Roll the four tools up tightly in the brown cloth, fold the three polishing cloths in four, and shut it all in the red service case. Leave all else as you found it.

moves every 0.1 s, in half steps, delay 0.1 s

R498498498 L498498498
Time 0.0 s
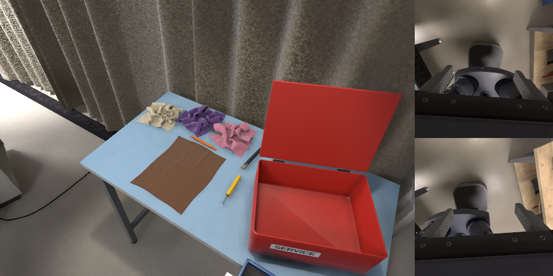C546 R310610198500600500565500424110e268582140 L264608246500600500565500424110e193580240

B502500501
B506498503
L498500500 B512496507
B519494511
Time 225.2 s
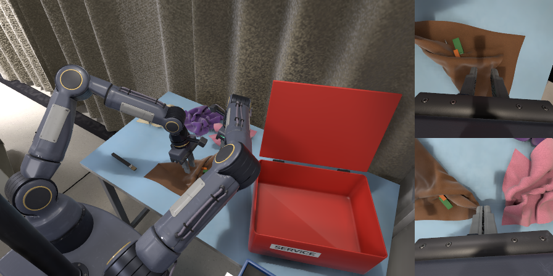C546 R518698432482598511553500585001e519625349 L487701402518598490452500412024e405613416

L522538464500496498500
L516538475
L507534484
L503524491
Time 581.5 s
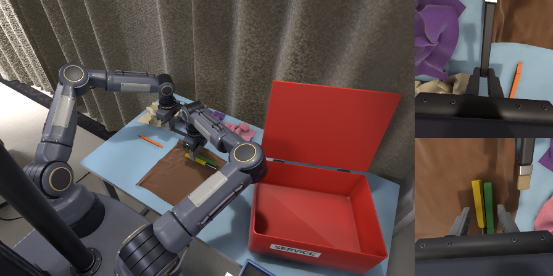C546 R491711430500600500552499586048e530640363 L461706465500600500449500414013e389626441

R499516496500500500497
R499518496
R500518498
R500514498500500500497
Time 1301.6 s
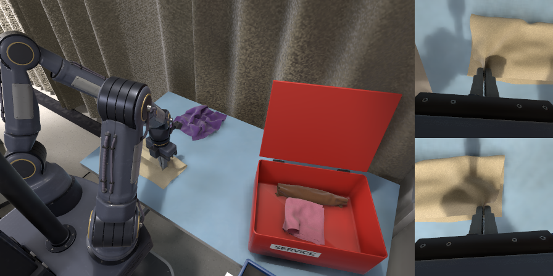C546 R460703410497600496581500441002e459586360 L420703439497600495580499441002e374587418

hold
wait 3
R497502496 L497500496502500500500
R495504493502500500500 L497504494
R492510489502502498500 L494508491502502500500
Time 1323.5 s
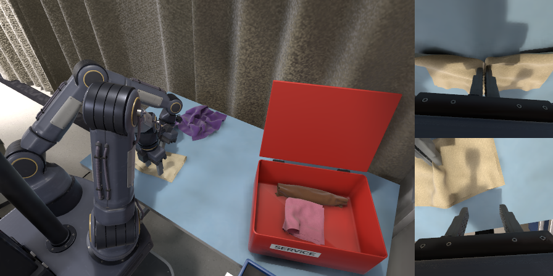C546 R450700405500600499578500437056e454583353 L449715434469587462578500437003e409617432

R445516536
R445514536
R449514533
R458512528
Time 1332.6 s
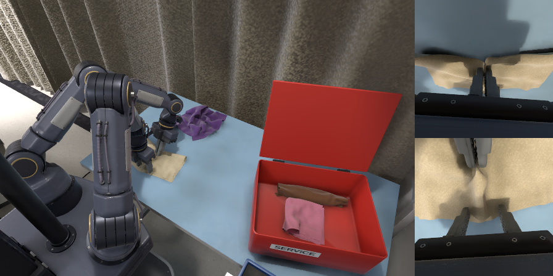C546 R438717417500600501583500444052e446592375 L449715434468586461578500437003e409618433

hold
hold
hold
R500504498500500500495
hold
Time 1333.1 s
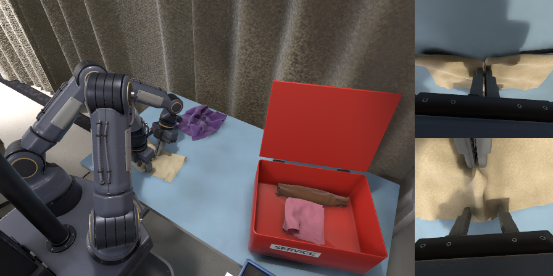C546 R438717417500600501583500444042e446592375 L449715434468586461578500437003e409618433

hold
hold
R500504498500500500495
hold
hold
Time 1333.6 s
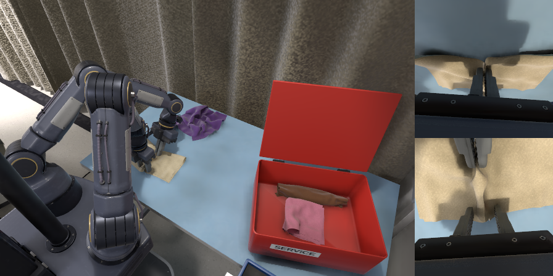C546 R438717417500600501583500444037e446592375 L449715434468586461578500437003e409618433

hold
R500502498500500500495
hold
R500504498
hold
R499504496500500500495
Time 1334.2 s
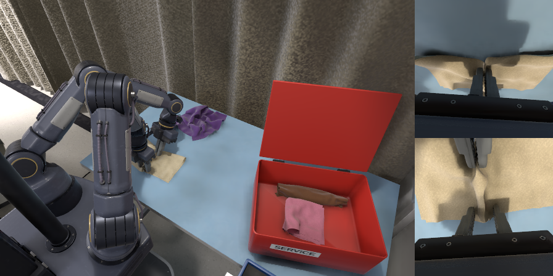C546 R438717417500600501583500444033e446592375 L449715434468586461578500437003e409618433

hold
hold
hold
R500504498498500498495
hold
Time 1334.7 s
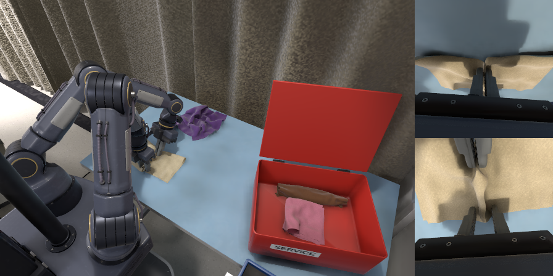C546 R438717417500600501583500444023e446592375 L449715434468586461578500437003e409618433

R498504498500500500500
hold
R500504498500500500496
hold
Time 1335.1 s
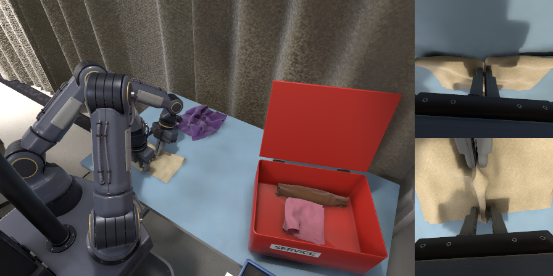C546 R438717417500600500583500444019e446592375 L449715434468586461578500437003e409618433

hold
hold
R499502496500500500495
hold
R500504498
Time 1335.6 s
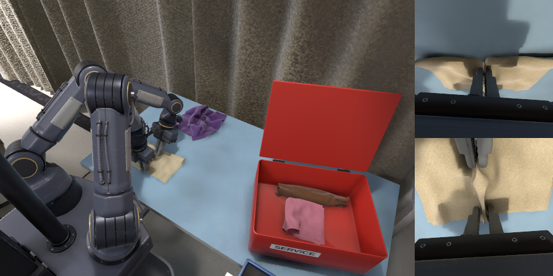C546 R438717417500600500583500444014e446592375 L449715434468586461578500437003e409618433

hold
hold
hold
R500504498500500500495
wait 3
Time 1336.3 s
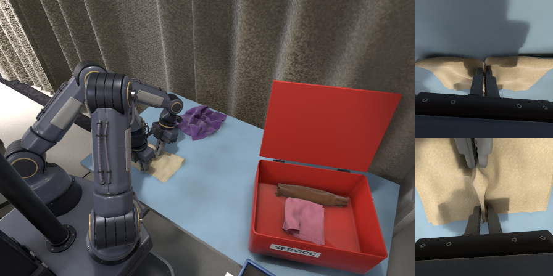C546 R438717417500600500583500444009e446592375 L449715434468586461578500437003e409618433

R499504496500500500497
hold
hold
hold
R498504498500500500497
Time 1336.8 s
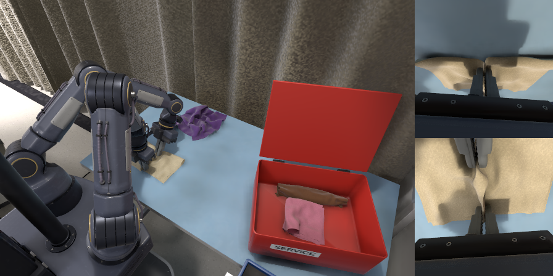C546 R438717417500600501583500444005e446592375 L449715434468586461578500437003e409618433

hold
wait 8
R499500496 L498500498500498500500
R499498496 L498496498
R499492496 L498492498502496500500
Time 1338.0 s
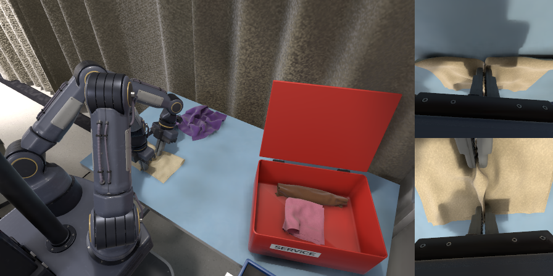C546 R438717417500600501583500444004e446592375 L449715434469586461579500438003e409618433

R498484498 L500486498502494500500
R498478498498498500500 L500478500500492498500
R500474498 L500474500500492498500
R501468496500498500500 L500468500500492500500
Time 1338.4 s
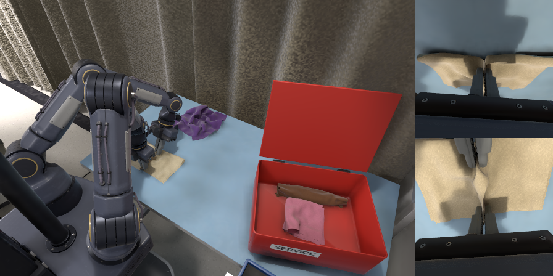C546 R438713417500600500583500445004e447590372 L449712434471587459581500442003e407615432

R501462496500496500500 L502462498502492500500
R503456495 L502456500
R503450495500496498500 L502452500502496498500
R505448495500496498500 L504450499502496498500
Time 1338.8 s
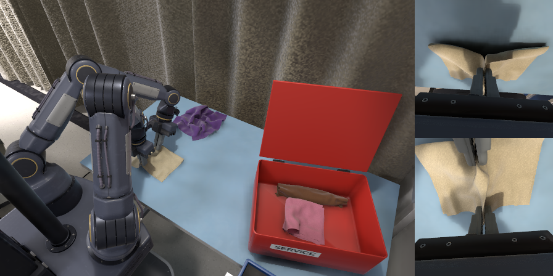C546 R439705417500600500584500446004e449587365 L450704435473587459584500445003e404611431

R505448495500494500500 L504446497502494500500
R506448497498494500500 L504446497502494500500
R505448495498494500500 L504448497502494500500
R507446495500492500500 L502446500502492498500
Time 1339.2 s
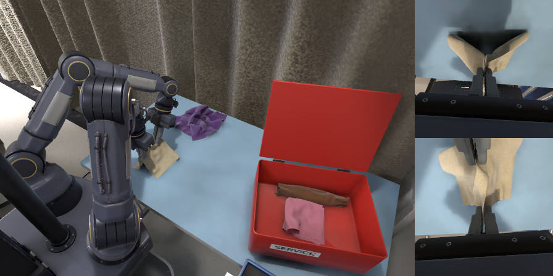C546 R440695416500600500586500449004e451584357 L451693434475588459586500448003e401606428

R509446492500488500500 L502446498502488500500
R513448492500482500500 L501446496500482500500
R519444491500478500500 L503444493500478500500
R521442490500474500500 L501442494500474500500
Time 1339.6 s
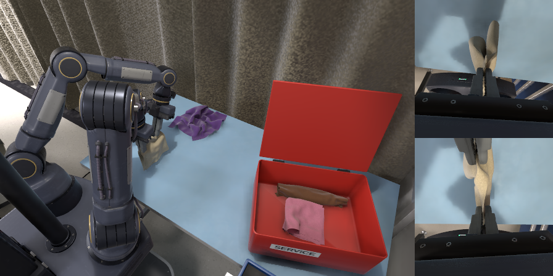C546 R443684415500600500591500458004e455582349 L451682434480588458590500457003e397602426

R523442490500470498500 L501442494500470500500
R521444490500470498500 L501444494500470500500
R522444488498470500500 L501442494500470500500
R522444488498470500500 L501442492500470500500
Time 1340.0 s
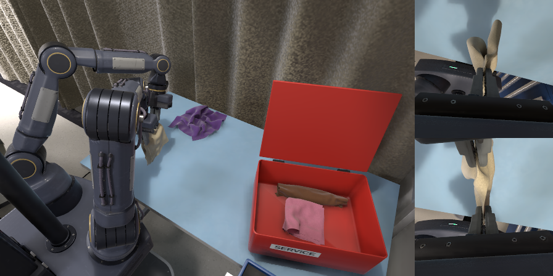C546 R447672413500600500597500477004e459581341 L452671433489588455597500476003e391597424

R523444490500470500500 L499444494500470500500
R519450491500474498500 L499450494500472500500
R517458491500478500500 L501458496500478500500
R511470494500484500500 L502470498500484500500
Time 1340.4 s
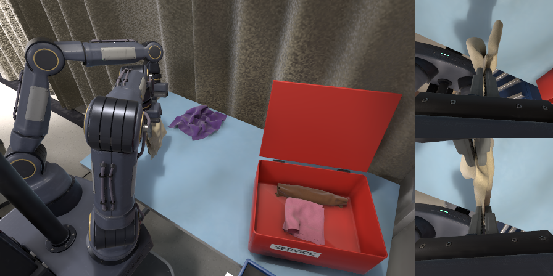C546 R452662411500600500600500495004e461581337 L452661432497588453600500494003e387593421

R507478495500488500500 L500478498500488500500
hold
hold
hold
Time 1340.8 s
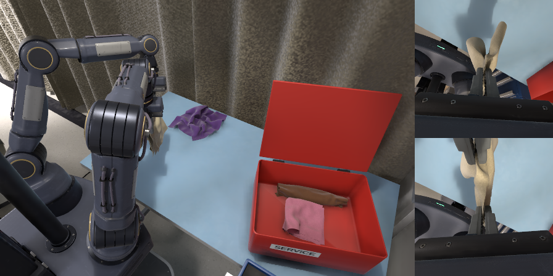C546 R454658411500600500600500504004e462581335 L452656432501588453600500503003e384592420

hold
hold
hold
hold
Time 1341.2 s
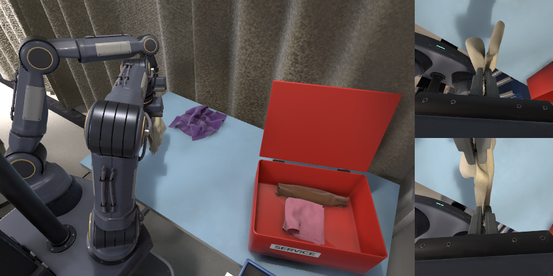C546 R454658411500600500600500504004e462581335 L452656432501588453600500503003e385592420

hold
hold
hold
hold
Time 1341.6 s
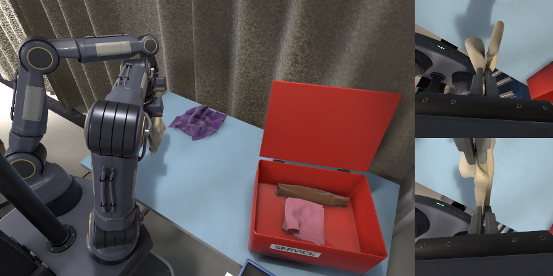C546 R454658411500600500600500504004e462581335 L452656432501588453600500503003e385592420

hold
hold
hold
hold
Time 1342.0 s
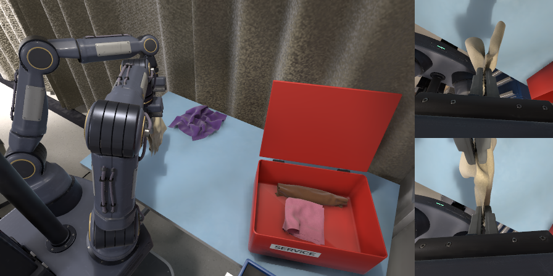C546 R454658411500600500600500504004e462581335 L452656432501588453600500503003e385592420

hold
hold
hold
B500498499
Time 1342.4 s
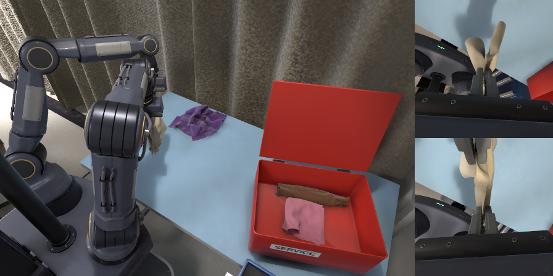C546 R454658411500600500600500504004e462581335 L452656432501588453600500503003e385592420

B501489494
B502474486
L505498495 B504458478
B504447473
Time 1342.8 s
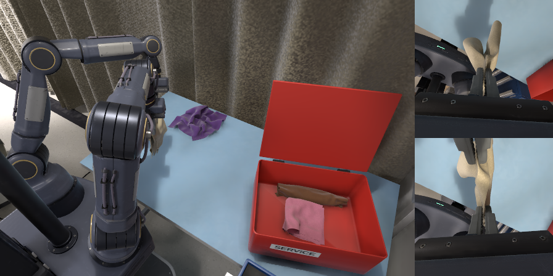C546 R458658408501600499600499502004e466581332 L457656429501588453600500501003e390592418

B505442470
B504444471
B504452474
B503463480
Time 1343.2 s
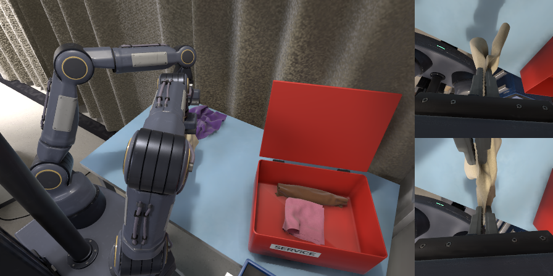C546 R486658389500600500600500493004e488581311 L487656410496588454600501492003e421592405

B502480489
R492498503
hold
hold
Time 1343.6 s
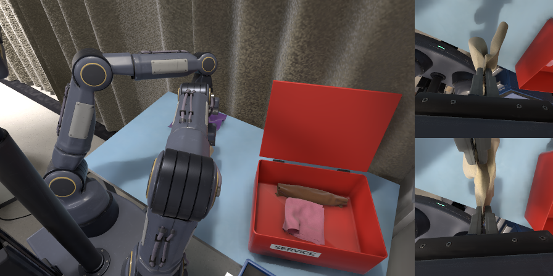C546 R493658383500600500600500490004e492581307 L495656404495588454599500489003e426592402

hold
hold
hold
hold
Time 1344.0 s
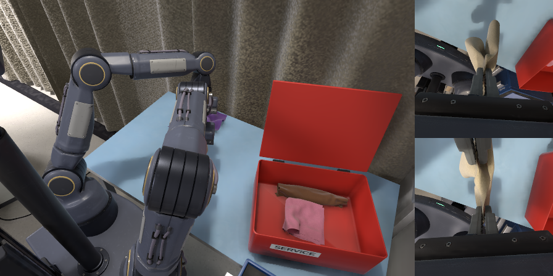C546 R494658383500600500600500490004e492581307 L495656404495588454599500489003e427592402

hold
hold
hold
hold
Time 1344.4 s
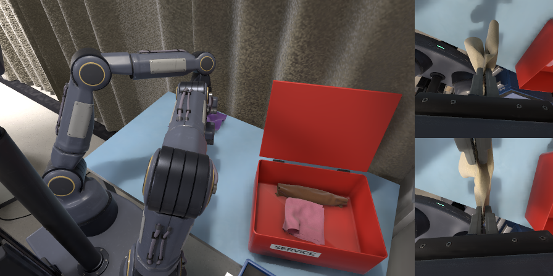C546 R494658383500600500600500490004e492581307 L495656404495588454599500489003e426592402

hold
hold
hold
R503498495500498500500 L501498494500496500500
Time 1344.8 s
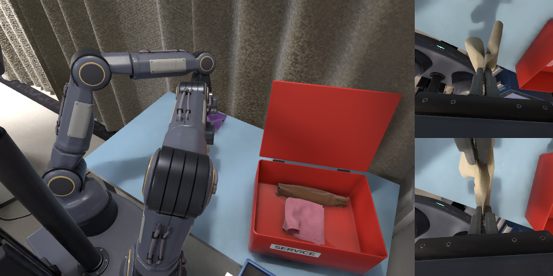C546 R493658383500600500600500490004e492581307 L495656404495588454599500489003e426592402

R508496490500494500500 L504496489500494500500
R518492485500488500500 L509492482500488500500
R527490479500482500500 L514490477500484500500
R538488473500476500500 L519486470500476500500
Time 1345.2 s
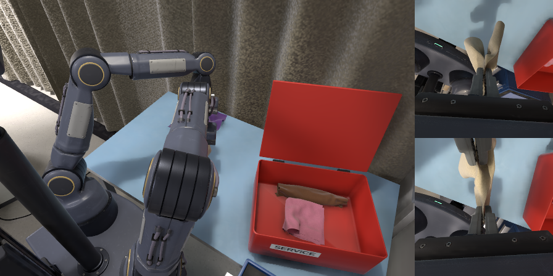C546 R496657381500600500600500496004e493581304 L497656402497588453600501495003e426591400

R545486468500472500500 L524484463500472498500
R548484463500470500500 L525482459500468498500
R550482463500466498500 L527484457500468500500
R552482462500466498500 L529482456500466500500
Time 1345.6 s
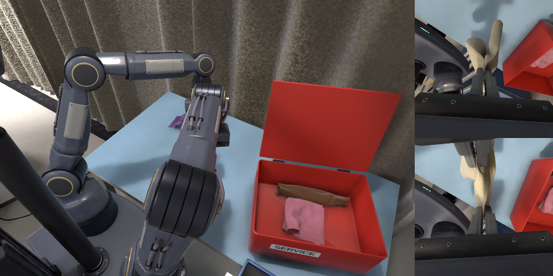C546 R506654375499600500599501516004e494582298 L502653395507588454599500515003e424589396

R552482462500466500500 L529482456500466498500
R552482462500468500500 L527482457500466498500
R550482461500468498500 L527484457500468500500
R548486459500468498500 L529486454500470500500
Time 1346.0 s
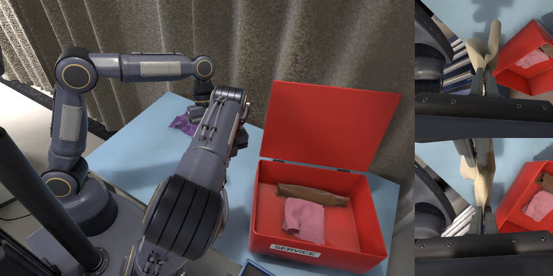C546 R517651367500600500592500539004e494583292 L508649386518588456593500538003e422586391

R545488456500470500500 L528486450500472498500
R543490454500472500500 L525488445500474498500
R540490452500476500500 L525490443500476500500
R538492449500478498500 L524492439500476500500
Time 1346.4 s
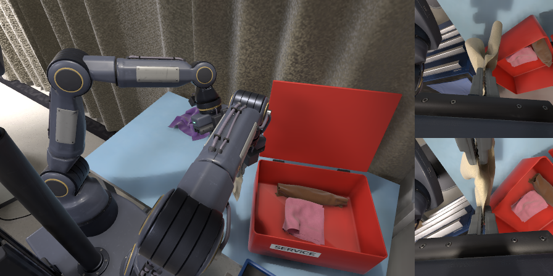C546 R526648358500600500582500557004e494584287 L514647376526588461584500555003e422585385

R535494447500478498500 L524494437500478500500
R533496445500480500500 L523496435500480500500
R535494447500480500500 L525496435500480500500
R535494447500480500500 L525496437500480498500
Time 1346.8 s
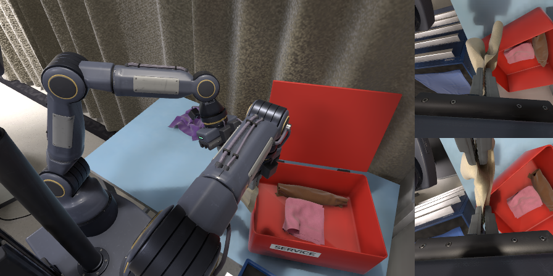C546 R534648347499600500573500568004e492585281 L520646362531588465574500567003e424585378

R533494447500478498500 L523494435500478498500
R533496445498480498500 L523494435500478500500
R533496447498480500500 L524494437500480500500
R536496449500480500500 L524496439500480498500
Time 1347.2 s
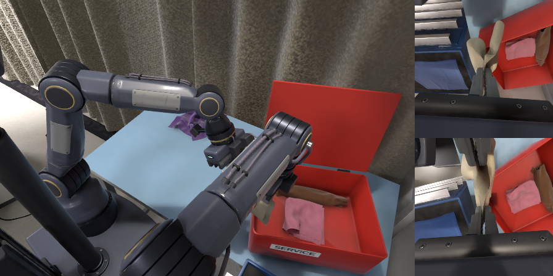C546 R542647336500600500563500578004e490585278 L526645349536588470563500577003e427585369

R536496449500480498500 L526496439500480498500
R536496453500482498500 L527498443500482500500
R541498454500482500500 L533498444500484500500
R543502458500484500500 L538500449500484500500
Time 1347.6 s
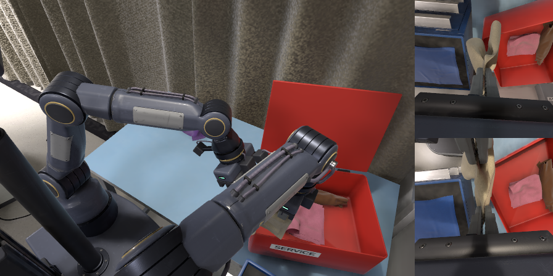C546 R551646326500600500551500586004e490585278 L532645337540588475553500585003e432588360

R546502462500486498500 L540502452500486498500
R548504463500486498500 L543504454500486498500
R545504466500488500500 L541504458500488498500
R527502479500492500500 L526502473500492500500
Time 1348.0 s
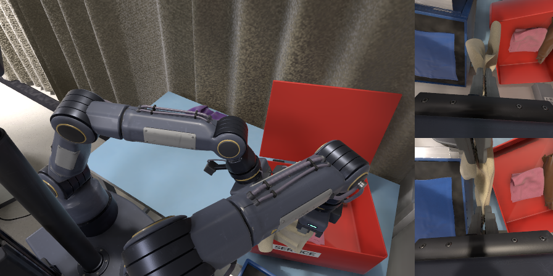C546 R559647319500600500543500590004e491584281 L540646328542588479545500589003e438592354

R509498492
hold
R496498501500500498500
hold
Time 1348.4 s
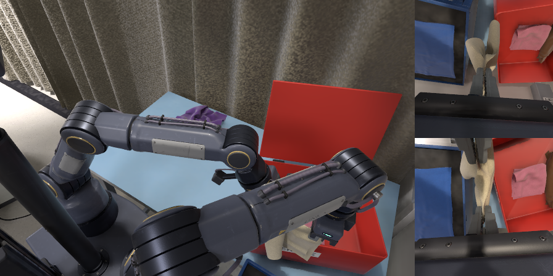C546 R563648316500600500540500592004e492584284 L543646325542588480542500591003e441595351

hold
hold
hold
R516502487498494500500 L514504485500494500500
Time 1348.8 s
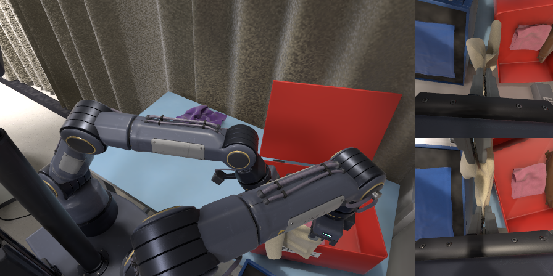C546 R563648317500600500540500591004e492584284 L543646325542588480542500591003e441595351

R534508476498490500500 L532510472500490500500
R544518472498490500500 L542520464500488500500
R543524476496490501500 L539526469498490500500
R535530482494490501500 L532530476494490501500
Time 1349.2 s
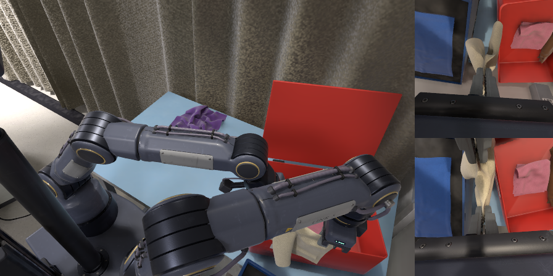C546 R569650313499600499536501593004e495584289 L549649320543589483537500593003e447601347

R534534488494492501500 L531536482492492501500e535544478
R531538491494494501500 L530538489492492501500e532546474
R530538497492494501500e535510551 L527538491492494501500e529544481
R529540501490494502500 L526540497490494502500e531542493
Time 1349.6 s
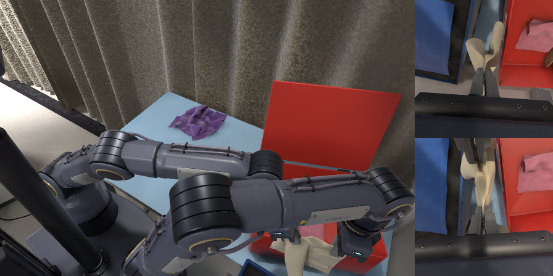C546 R578658310498600495530506595004e504585301 L557657316543588481531506595003e456612342

R528536507488494502500 L527538503488494502500e531540503
R524534512486494502500 L524536510486494502500e530534511
R523532516486494502500 L523532514487496504500e532534521
R522530521484496503500 L520528519485498505500
